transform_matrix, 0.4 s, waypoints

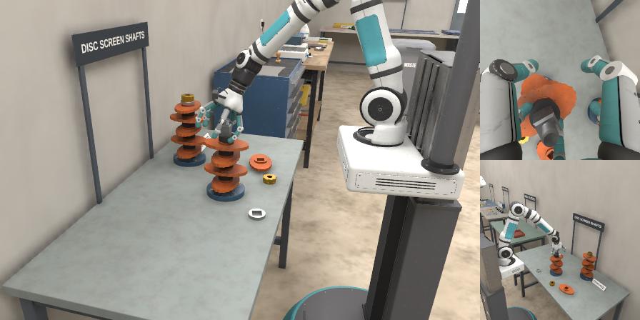R 574 -90 243, 41 21 -89, 17 -97 -15, 108, tips 0 -64 147, 60 -20 147, 37 51 147, -37 46 147, -57 -15 146. Base. Camera 332 1154 703, 11 -91 -41, -99 -13 2
matrix: 0.895 0.175 0.410 0.574 0.092 -0.973 0.214 -0.090 0.436 -0.154 -0.887 0.243; gripper: 0.108; thumb: 0.000 -0.064 0.147; index: 0.060 -0.020 0.147; middle: 0.037 0.051 0.147; ring: -0.037 0.046 0.147; little: -0.057 -0.015 0.146
base: 0.000 0.000 0.000

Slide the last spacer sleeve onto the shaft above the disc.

matrix: 0.899 0.172 0.403 0.577 0.094 -0.974 0.207 -0.087 0.428 -0.148 -0.891 0.246; gripper: 0.136; thumb: 0.000 -0.074 0.147; index: 0.071 -0.023 0.147; middle: 0.044 0.060 0.147; ring: -0.058 0.055 0.145; little: -0.079 -0.014 0.145
